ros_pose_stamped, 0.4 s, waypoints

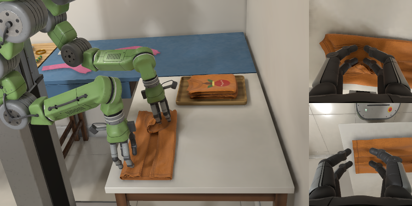R 316 -209 850, 10 4 -99, 0 100 4, 43, tips 18 -29 146, 18 29 146, -18 30 146, -18 -29 146. L 406 86 819, 21 0 -98, 9 -100 2, 13, tips 18 15 147, 18 -15 146, -18 -14 146, -18 15 146. Base. Camera 569 -1146 1562, -14 87 -48, 99 10 -9
right_pose: {position: {x: 0.3156, y: -0.2093, z: 0.8499}, orientation: {x: -0.001, y: 0.998, z: 0.018, w: 0.052}}
right_gripper: {position: 0.0426}
right_thumb: {thumb_x: 0.0181, thumb_y: -0.0292, thumb_z: 0.1465}
right_index: {index_x: 0.0184, index_y: 0.0294, index_z: 0.1463}
right_middle: {middle_x: -0.0184, middle_y: 0.0297, middle_z: 0.1462}
right_ring: {ring_x: -0.0184, ring_y: -0.0295, ring_z: 0.1462}
left_pose: {position: {x: 0.4060, y: 0.0864, z: 0.8191}, orientation: {x: 0.993, y: 0.046, z: 0.107, w: 0.003}}
left_gripper: {position: 0.0132}
left_thumb: {thumb_x: 0.0183, thumb_y: 0.0146, thumb_z: 0.1466}
left_index: {index_x: 0.0184, index_y: -0.0146, index_z: 0.1463}
left_middle: {middle_x: -0.0184, middle_y: -0.0141, middle_z: 0.1463}
left_ring: {ring_x: -0.0184, ring_y: 0.0149, ring_z: 0.1463}
base: {forward: 0.0000, left: 0.0000, turn_left: 0.000}

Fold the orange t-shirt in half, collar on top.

right_pose: {position: {x: 0.3153, y: -0.2093, z: 0.8502}, orientation: {x: -0.002, y: 0.998, z: 0.018, w: 0.052}}
right_gripper: {position: 0.0425}
right_index: {index_x: 0.0184, index_y: 0.0292, index_z: 0.1463}
right_middle: {middle_x: -0.0184, middle_y: 0.0302, middle_z: 0.1463}
right_ring: {ring_x: -0.0184, ring_y: -0.0291, ring_z: 0.1461}
left_pose: {position: {x: 0.3327, y: 0.0859, z: 0.8261}, orientation: {x: 0.993, y: 0.046, z: 0.107, w: 0.003}}
left_thumb: {thumb_x: 0.0183, thumb_y: 0.0148, thumb_z: 0.1470}
left_index: {index_x: 0.0184, index_y: -0.0145, index_z: 0.1464}
left_middle: {middle_x: -0.0184, middle_y: -0.0147, middle_z: 0.1465}
left_ring: {ring_x: -0.0184, ring_y: 0.0150, ring_z: 0.1464}
base: {forward: 0.0002, left: 0.0000, turn_left: 0.000}
